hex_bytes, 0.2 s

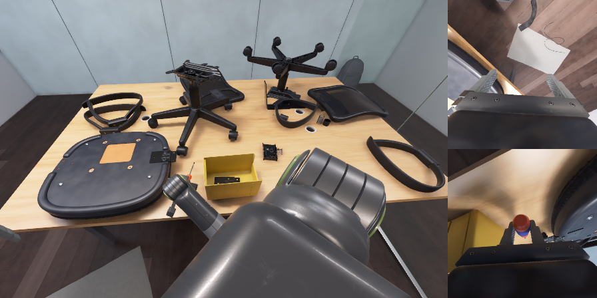R -161 671 416, -8 84 53, -97 -18 14, 30. L -598 520 119, 0 100 0, -65 0 -76, 110. Camera 744, 0 72 69, 100 0 0

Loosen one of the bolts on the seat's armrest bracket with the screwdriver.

7348D37777E39A4A1DFF48017F97FE800800800000
